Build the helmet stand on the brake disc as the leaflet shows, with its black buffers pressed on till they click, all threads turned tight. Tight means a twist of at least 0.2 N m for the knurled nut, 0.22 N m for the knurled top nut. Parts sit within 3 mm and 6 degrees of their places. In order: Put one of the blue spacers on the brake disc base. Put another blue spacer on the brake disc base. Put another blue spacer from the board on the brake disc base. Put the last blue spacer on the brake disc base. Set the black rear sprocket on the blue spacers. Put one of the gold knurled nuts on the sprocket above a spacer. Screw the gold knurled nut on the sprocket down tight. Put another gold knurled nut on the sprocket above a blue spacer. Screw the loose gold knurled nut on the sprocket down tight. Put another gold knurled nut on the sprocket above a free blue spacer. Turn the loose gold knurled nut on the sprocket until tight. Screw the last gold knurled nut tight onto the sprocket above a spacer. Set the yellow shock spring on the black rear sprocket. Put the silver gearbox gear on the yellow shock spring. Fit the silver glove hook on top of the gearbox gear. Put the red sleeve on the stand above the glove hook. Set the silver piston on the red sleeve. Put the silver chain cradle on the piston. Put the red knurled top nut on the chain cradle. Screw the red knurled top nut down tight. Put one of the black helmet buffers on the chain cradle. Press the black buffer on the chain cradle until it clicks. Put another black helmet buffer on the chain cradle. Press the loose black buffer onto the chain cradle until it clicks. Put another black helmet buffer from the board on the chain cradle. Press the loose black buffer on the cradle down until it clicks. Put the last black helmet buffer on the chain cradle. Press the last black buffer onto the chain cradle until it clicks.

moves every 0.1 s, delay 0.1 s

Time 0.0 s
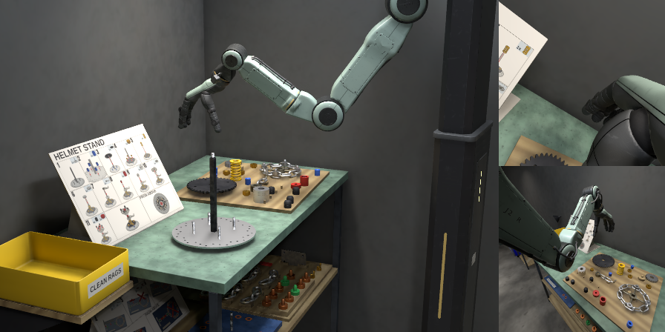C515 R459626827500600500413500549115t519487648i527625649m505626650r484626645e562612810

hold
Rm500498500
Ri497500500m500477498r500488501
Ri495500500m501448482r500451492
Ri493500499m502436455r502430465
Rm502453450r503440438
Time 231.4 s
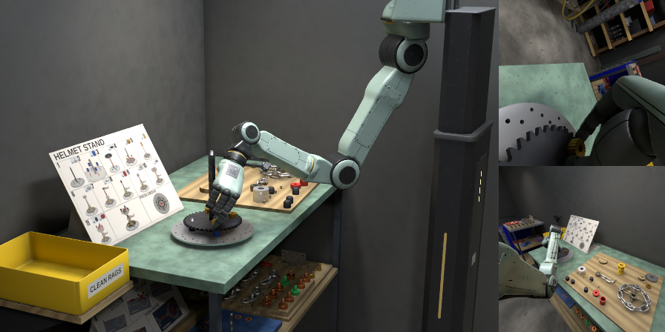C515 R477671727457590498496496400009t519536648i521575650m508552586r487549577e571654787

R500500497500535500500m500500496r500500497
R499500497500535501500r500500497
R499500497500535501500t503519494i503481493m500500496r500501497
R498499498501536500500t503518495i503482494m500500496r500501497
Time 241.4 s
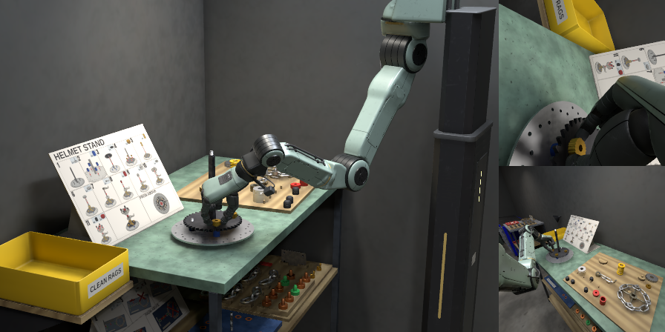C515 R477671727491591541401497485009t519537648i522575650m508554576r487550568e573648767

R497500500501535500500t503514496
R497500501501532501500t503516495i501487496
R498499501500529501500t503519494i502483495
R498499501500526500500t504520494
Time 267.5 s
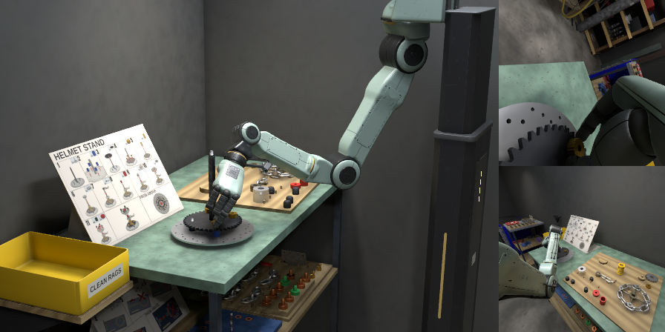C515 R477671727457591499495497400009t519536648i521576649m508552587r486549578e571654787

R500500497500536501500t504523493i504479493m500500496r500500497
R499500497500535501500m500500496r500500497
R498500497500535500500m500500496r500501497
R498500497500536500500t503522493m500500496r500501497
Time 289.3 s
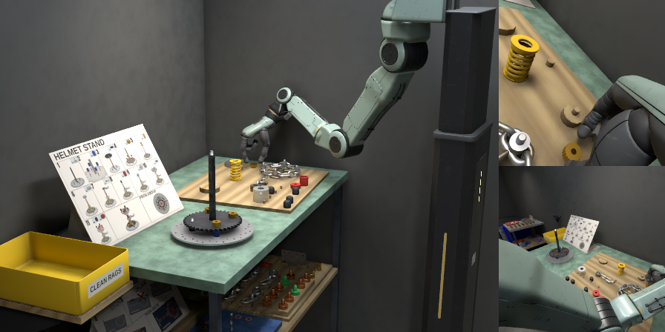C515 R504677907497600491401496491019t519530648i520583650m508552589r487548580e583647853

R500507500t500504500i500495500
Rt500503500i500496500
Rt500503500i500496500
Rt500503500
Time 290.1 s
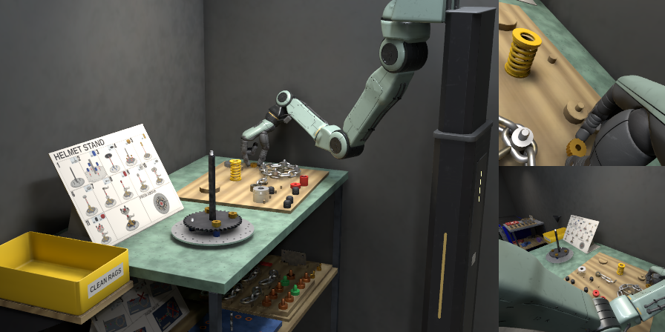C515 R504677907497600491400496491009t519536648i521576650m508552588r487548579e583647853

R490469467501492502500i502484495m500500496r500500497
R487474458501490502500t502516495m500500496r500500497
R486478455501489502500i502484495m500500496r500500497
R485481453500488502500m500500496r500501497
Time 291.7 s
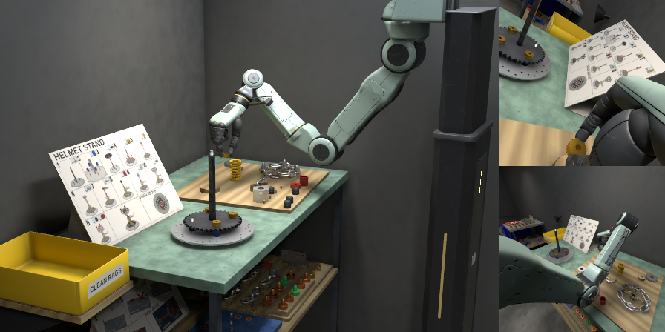C515 R479649830494599492429489430009t520537648i521575650m509554576r486551567e563647830

R486494450500488500500
R487493450500488500500
R487493450500488500500
R488493450500488500500
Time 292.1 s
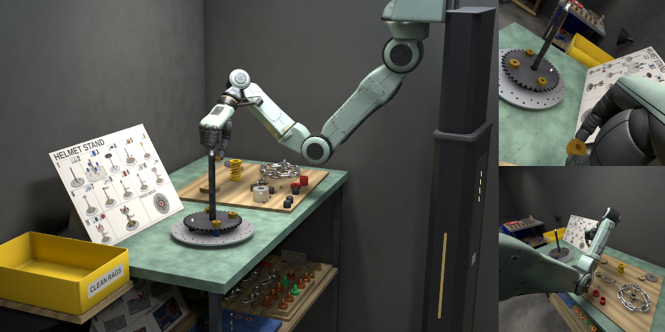C515 R473646808496600491444490418009t520537648i521575650m508554576r486551567e555643822

R488494450500489499500
R488493450500489499500
R489492450500488499500
R489491449501488499500
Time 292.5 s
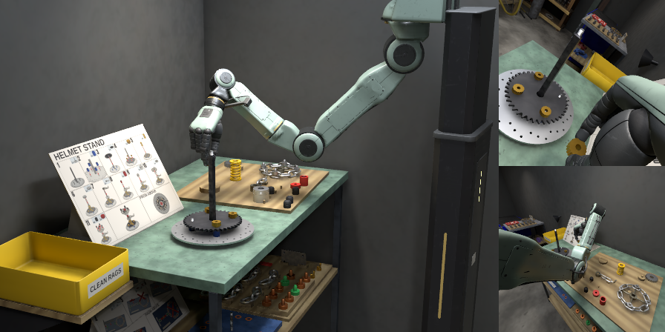C515 R468644786499600491459492409009t520537648i521575650m509554576r486551567e547638812

R489491449501488499500
R490491450500487499500
R490491450500487498500
R490490450501487498500
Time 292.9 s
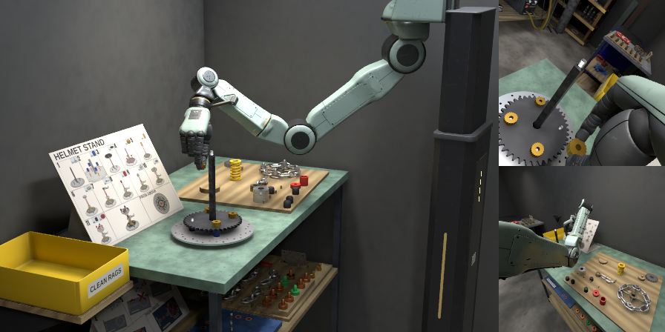C515 R463640763503600493478494403009t520537648i521575650m509554576r486551567e538628801

R490490451501487498500
R492493458500489498500
R494496469500491499500
R497498484500495500500
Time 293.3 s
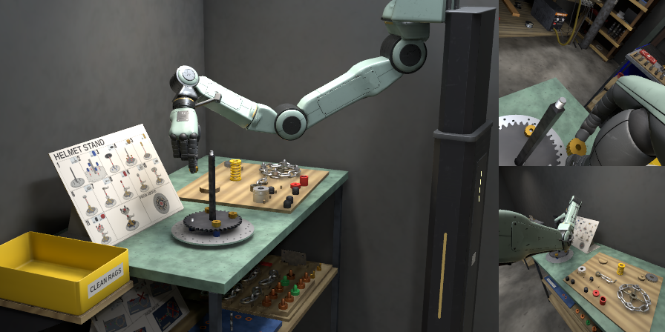C515 R459636742508600496497496400009t520537648i521575650m508554576r486551567e529613789

hold
hold
hold
hold
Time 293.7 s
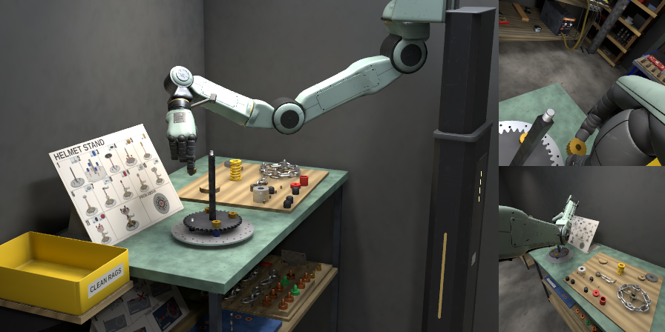C515 R459636738509600497501496400009t520537648i521575650m508554576r486551567e527609786

R500502500
R500507500e500507500
R500514500e500515500
R500520500e500521500
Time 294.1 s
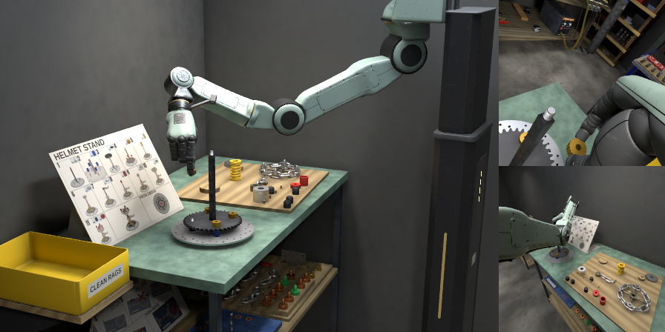C515 R459637738509600496501496400009t520537648i521575650m508554576r486551567e528611787

R500524500e501523500
R500526500e501523500
R500523501e500522500
R500521501e500522500
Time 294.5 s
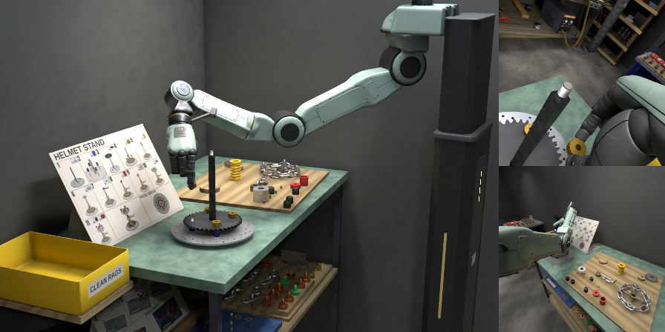C515 R459648738509600496501496400009t520537648i521575650m509554576r486551567e528620787

R500521500e500522500
R500521500e500522500
R501521500e500522500
R501520500e500521500
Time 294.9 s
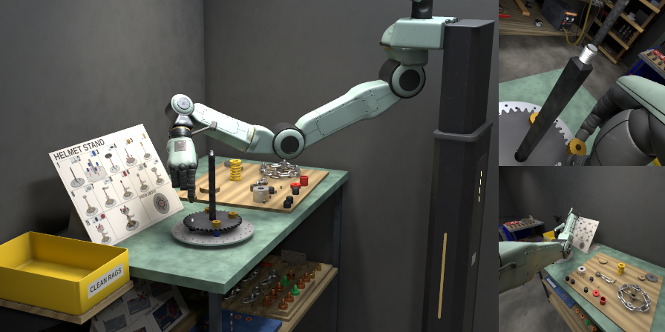C515 R459658738509600496501496400009t520537648i521575650m508554576r486551567e528630787

R500518500e500519500
R500514500e499517500
R500507500e499511500
hold
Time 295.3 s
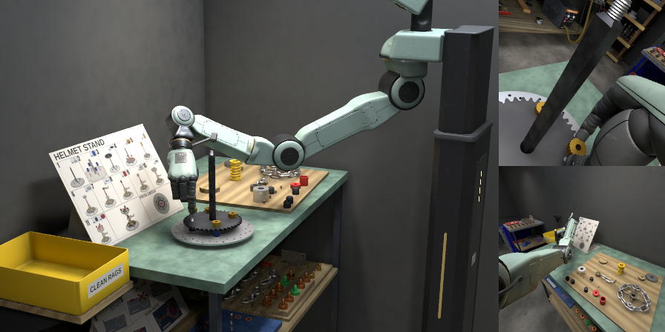C515 R459666738509600496501496400009t520537648i521575650m509554576r486551567e528639787

hold
hold
hold
R499505501
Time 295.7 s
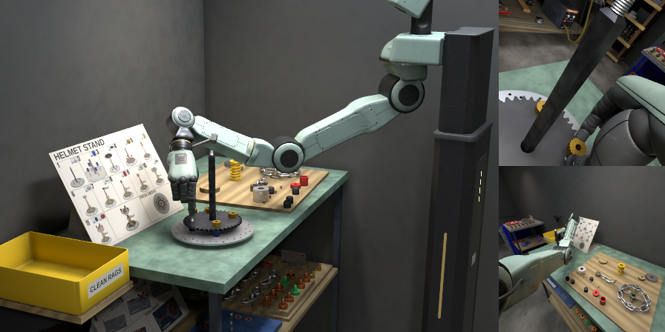C515 R459666738509600496501496400009t520537648i521575650m509554576r486551567e527640787

R498509501t503521493i504478492r500501500
R499510501t503523493i504477492
R500508500500502500500t503523492
R500505500500512500500
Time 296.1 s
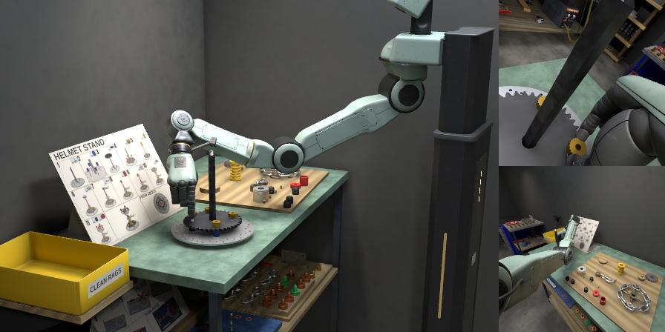C515 R458669738509600496501496400009t520537648i521575650m508554576r486552567e528640787

R500502501500524500500
R501500502500530501500
R501500501500530501500t503521493i503478492
R500500501500521500500
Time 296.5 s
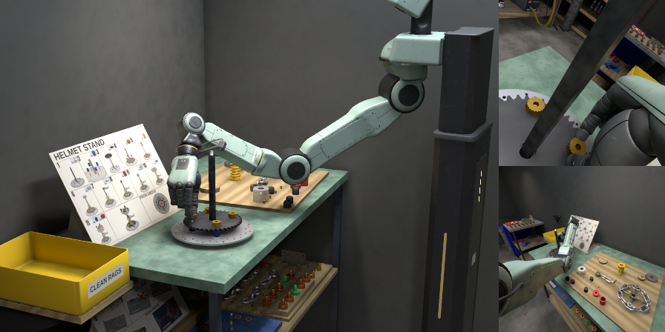C515 R458670739507600494471496404008t520537648i521575650m508554576r486552567e534651788

Rt503520494i503479493
hold
hold
R501500500500502500500t502512497i502488497
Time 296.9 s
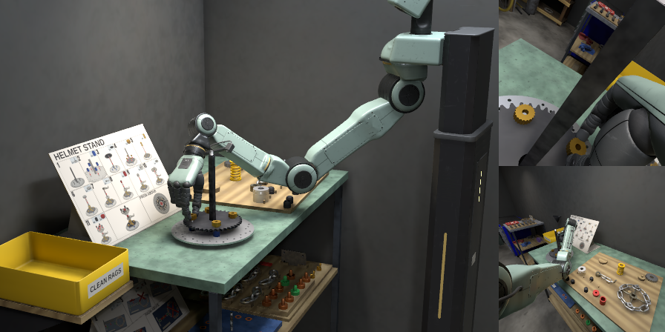C515 R458670739506600493454496411008t520537648i521575650m509554576r486552567e538656788

R501501500500501500500t500502500i500498500
R501501500500487500500t500499500i500501500
R500501499500472500500
R499501499500467500500t500499499i500500499
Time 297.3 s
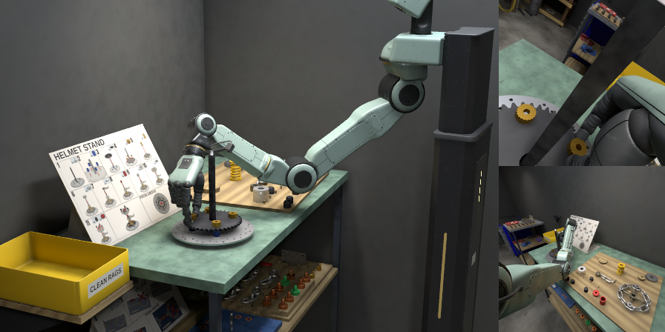C515 R459670739506600493460496409011t520536648i520577650m509554576r486552567e537655788

R500500500500469500500
R501499500500473500500t500499500i500501500
R500499500500478500500
R499500499500481500500
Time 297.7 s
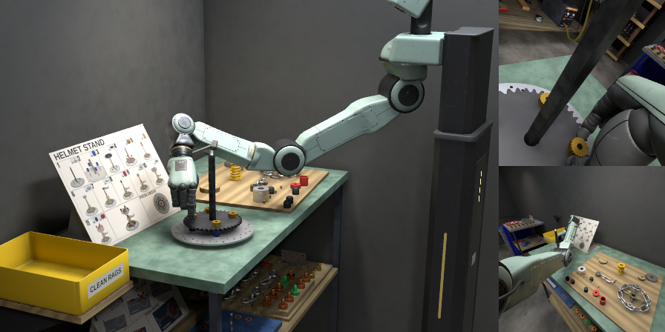C515 R459671738509600497505496400012t520535648i520578650m509554576r486552567e528640787

R500500499500482500500t500499501m500499507r500498506
R501499500500485500500t500503500i500497500m499498514r500496513
R501499500500491500500i500496499m499499512r500497511
R500500500500502500500t500501500i500499500
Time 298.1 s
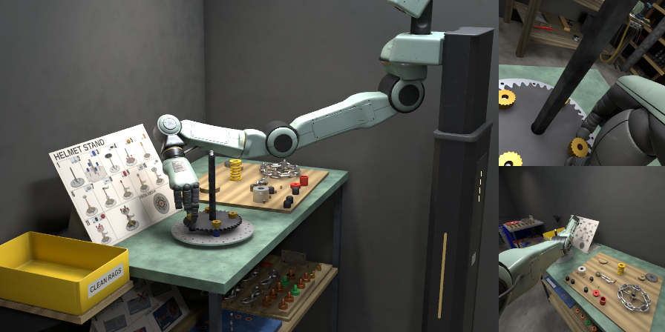C515 R459671738510600499531496405013t520534649i521578650m508552583r487549573e522626784

R499500500500512500500t500503499i500496499
R499500501500516500500t501513497i502488497m500500498r500500498
R500500501500518500500t502522493i504478493m500500496r500500496
R500500501500521500500t502524492i504476491
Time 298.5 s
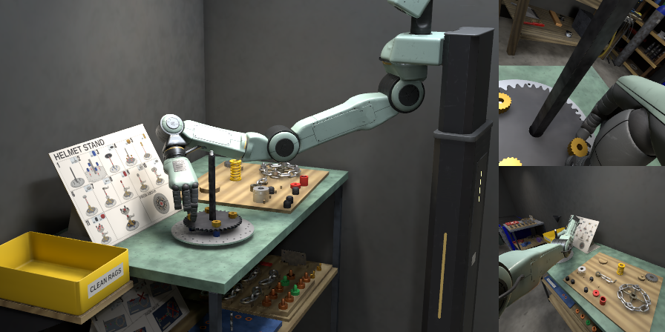C515 R458671738509600498520496402010t519536648i521577650m508552588r487548579e524632785

R500500501500524500500t503522493i503477492m500500496r500500497
R500499501500527500500t504520494i503479493m500500496r500500497
R500500501500530500500i503481494r500500497
R500500501500532500500t503516495i502485495m500500497
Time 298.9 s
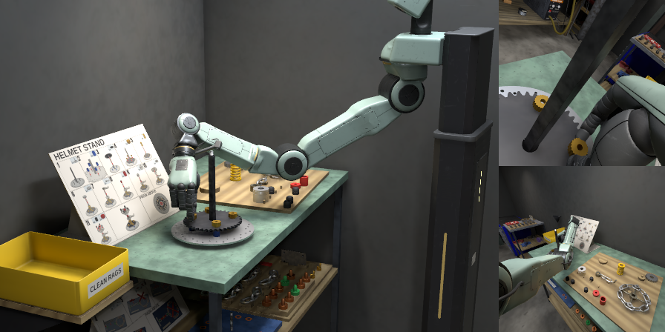C515 R458671738508600495484496401008t518537648i521575650m508553583r487548574e532648788

R501499501500524500500t501507498i500494498m500500501r500500501
R500500501500511500500t499500500i499500500m500500502r500500502
R499500500500491500500t500499500i500500499
R499500500500474500500t500499500i500500499
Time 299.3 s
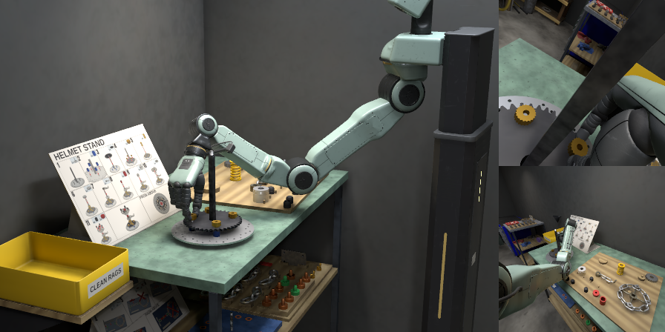C515 R459671738506600492452496412009t518536648i521576650m508553582r487548574e539657788

R500500500500467500500i500500499
R500500499500469500500t500499500i500501500
R500499499500472500500i500500501
R501499500500476500500
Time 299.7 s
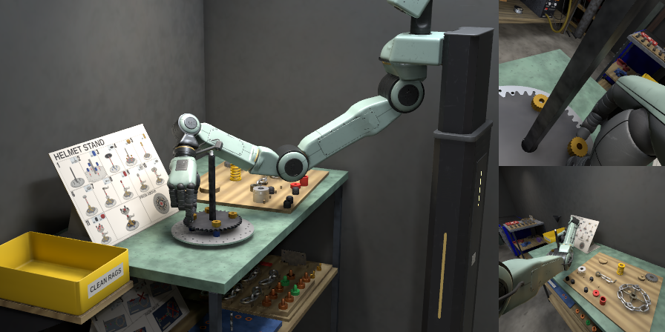C515 R458671738508600496492496400011t518535648i521578649m508553583r487548574e530645787

R500499500500480500500i500499500
R500500499500481500500
R500499499500485500500t501503501i500499500m500500506r500500505
R501499500500491500500t502505499i501494499
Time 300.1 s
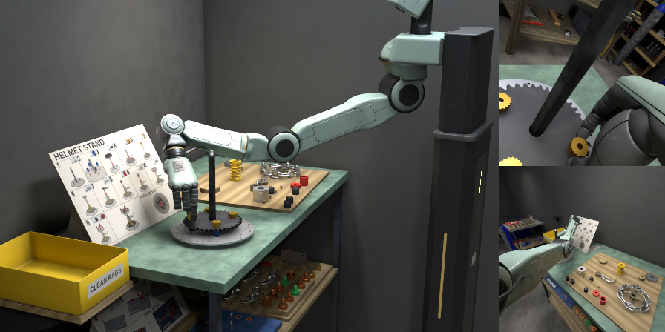C515 R458671738509600498526496403012t518534648i521578650m508553583r487548574e523629785

R500499500500499500500t502514496i502485496m500500501r500500501
R500500500500509500500t503522492i503478492m500500496r500500496
R500500501500515500500t503521493i503480493r500500496
R500499501500517500500m500500496r500500497
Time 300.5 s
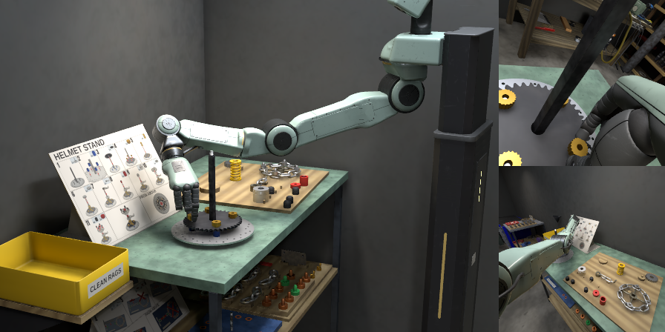C515 R459671738510600499528496404008t519537648i521575649m508553586r487548577e523628784

R500499501500520500500t503521493i504479493m500500496r500500497
R500499501500524500500r500501497
R500499501500526500500i503480493m500500496r500501497
R501499501500528500500t503520494m500500496r500501497
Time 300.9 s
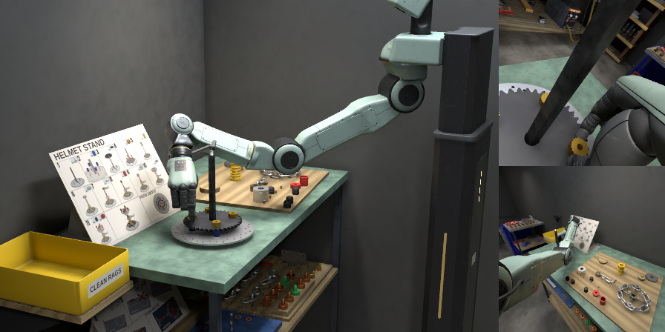C515 R458671738509600496497496400008t519537648i522575650m508553581r487549572e529643787

R500499501500532500500t503519495i502481494r500501497
R500499501500527501500t501510498i501490498m500500499r500500499
R500499501500516501500t499500500i501500500m500500502r500499502
R500500500500498500500i501500500
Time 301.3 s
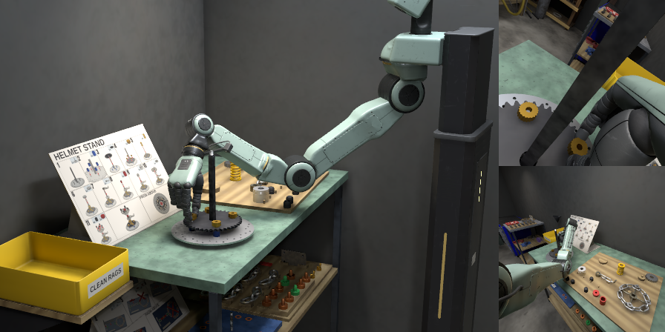C515 R459671738506600493456496410008t519537648i521575650m508553577r487550569e538656788

R500500500500478500500t500499499i500500499m500500502
R499500500500468500500i500500499
R499500499500468499500t500499500
R501499499500471499500
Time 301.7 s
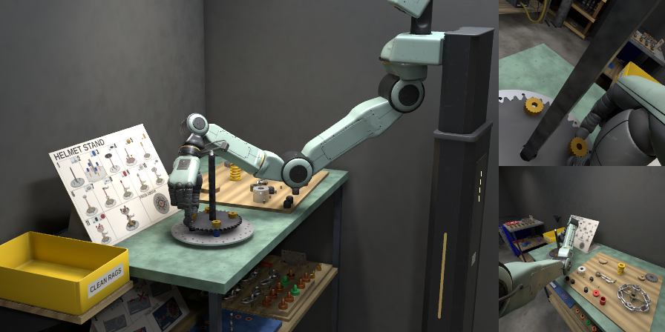C515 R458671739507600494477496403011t518535648i522578650m508553580r487549571e533650788

R501499500500475500500
R500499500500479500500
R500499500500481500500
R500500500500483500500t501501501i498503501m500500510r500500508
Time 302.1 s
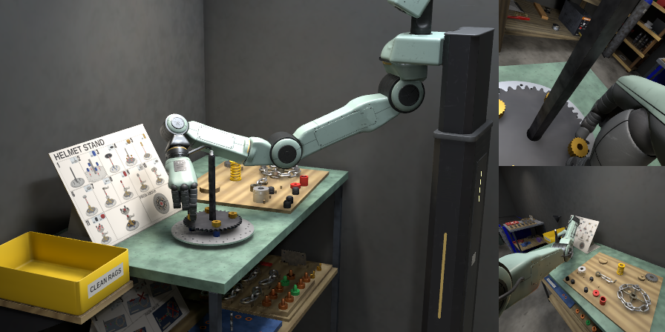C515 R458671738510600498516496401012t518534648i522578649m508553580r487549571e525634786

R501500500500489500500t501503500i498500500
Rt502511498i500491498m500500505r500500504
R500500500500506501500t503521494i503480494m500500497r500501497
R499499500500515501500t503525491i504477492
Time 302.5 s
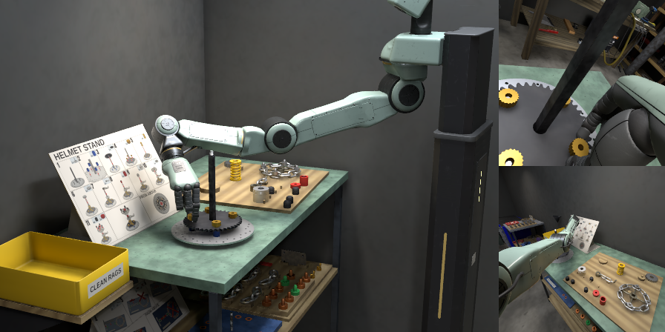C515 R459671738510599499533496406010t519536649i521578650m508552589r487549579e522624784

R500499500500518500500m500500496r500500497
R500499500500519500500m500500496r500500497
R500499500500523500500t503523493m500500496r500500497
R500499500500525500500i503479493m500500496r500501497
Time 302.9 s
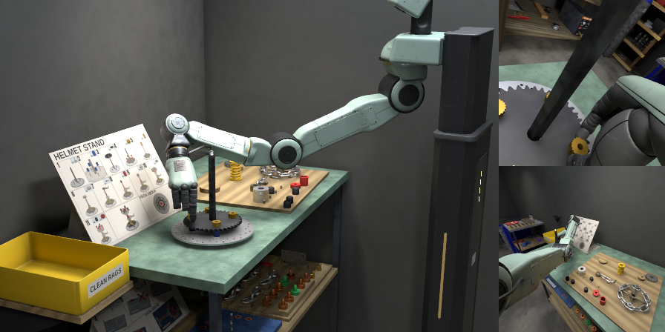C515 R459671738509600497509496400007t519538648i521576649m508552583r487549574e527638786

R500499501500528500500t503522493m500500496r500501497
R499499501500532500500t504521493i503481494r500501497
R500499501499529500500t502512497i501489497m500500499r500500499
R500499501499518500500t500502499i500498499m500500502r500499501
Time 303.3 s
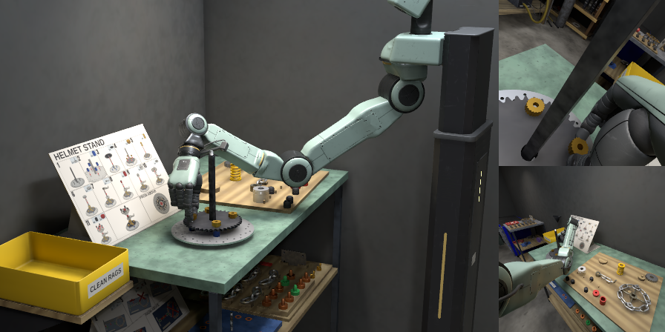C515 R459671738507600494466497406007t519538648i522576649m508552578r487550570e535653788

R499500500500502500500t500499500i499500500r500499502
R499500500501483500500i500501500
R499500500501470500500t499500500
R499500499500468500500t499500500i500501500
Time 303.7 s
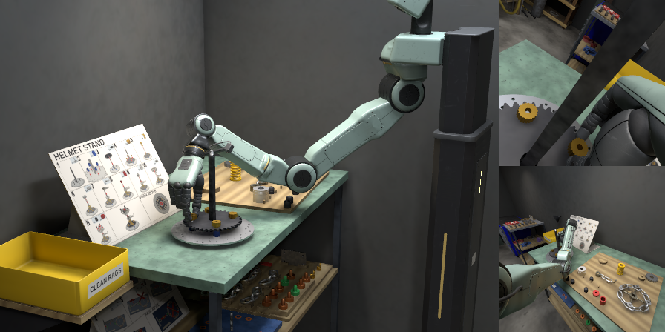C515 R459671738507600493462496408011t519535649i521578650m508552580r487549571e536654788

R500500499499470500500
R501499500499474500500
R501499500500478500500t500500499i500499499
R500500499501481500500
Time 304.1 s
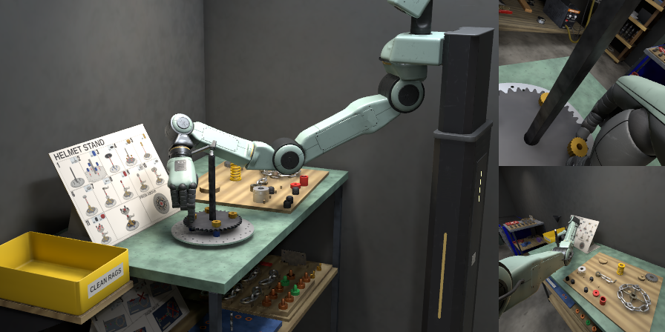C515 R458671738509600496506496400012t518535649i521578650m508552580r487549571e527639787

R500500499500482500500t501500500i499501500m499500510r500499509
R500499500500487500500t502507499i500496500m499500509r500499508
R501499500500493500500t503517496i502486497m500501503r500500503
R500499500500503500500t503525492i504478493m500500496r500500496
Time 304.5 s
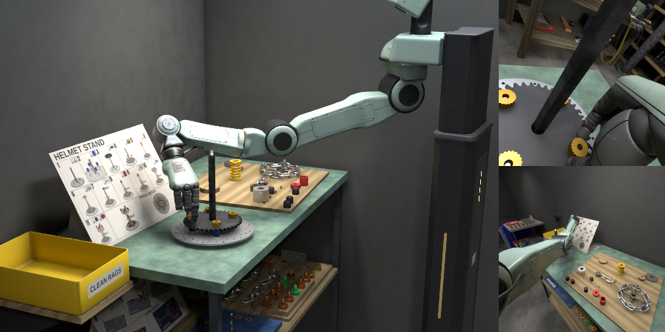C515 R458671738510600499532496405011t519535648i520578649m508552587r487548578e522625784

R500499500500513500500r500500496
R500499500500518500500t503524492i503479493m500500496r500500497
R501499500500519500500m500500496r500500497
R501500501500521500500r500501497
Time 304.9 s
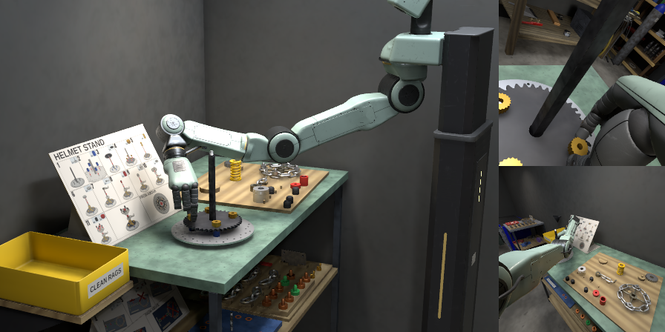C515 R458671738510600498518496402007t519537648i522576649m508552583r487548574e525633786

R500500501500524500500m500500496r500501497
R500499501500527500500t504522493i503481493r500501497
R500500501500531500500i503482494m500501497r500501497
R500500501500531500500t502516496i502486496
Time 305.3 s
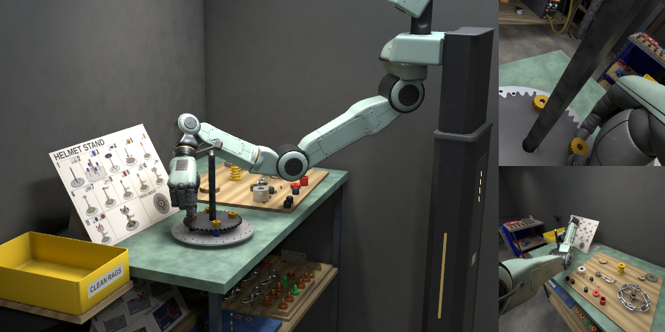C515 R459671738508600495482496402008t519538648i521576649m508552578r487550570e532648788

R500499500500522500500t500506499i501495499m500500501r500500501
R500499500500508500500t499500500i499500500r500499502
R500500500500487500500t499500500
R500500499500471500500t500500499i500501499
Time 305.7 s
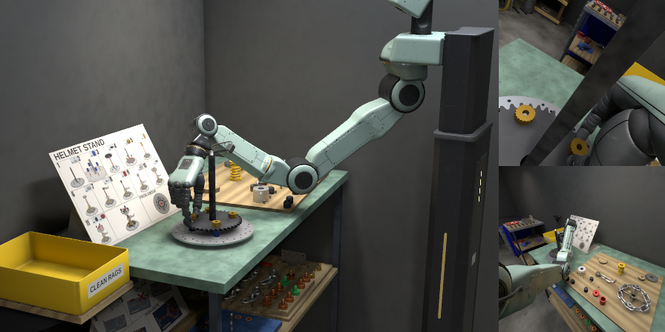C515 R459671739506600492452496412010t519536649i521577650m508553578r487550570e538657788

R499500499500467500500t500500499
R499500500500470500500
R500499500500473500500
R501499499500477500500t500499500i499504501m500500510r500499509
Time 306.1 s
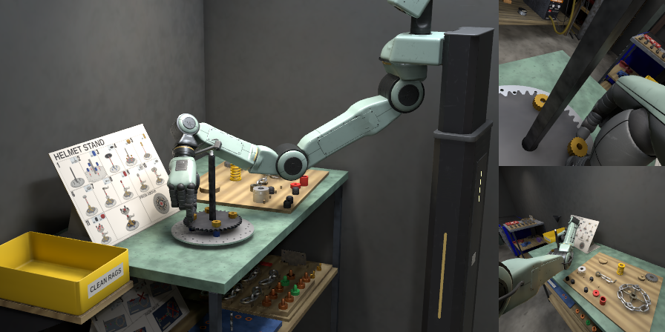C515 R458671738509600496495496400012t519535648i521578649m508553578r487549570e529644787

R500499499500481500500t501504500i500498500r500499508
R500500500500482500500t501510498i500492498m500500504r500500503
R500499500500486500500t502516496i502485496m500500497r500500497
R501499499500491500500t502522493i503480494
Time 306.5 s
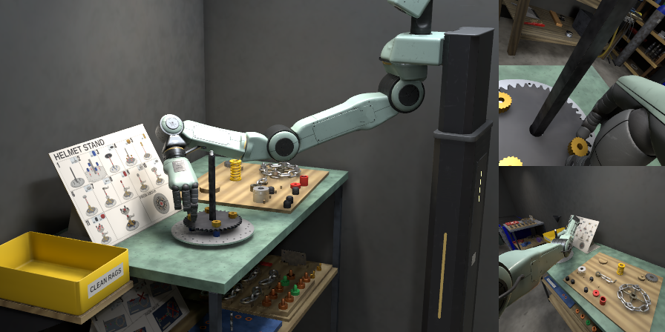C515 R458671738510600499527496404009t520537648i521578649m508552587r487548578e523628785

R500499499500501501500m500500496r500500497
R500499500500511501500t502523493i503480494m500500496r500500497
R500499501500516500500t502524492r500501497
R500500500500518500500m500500496r500501497
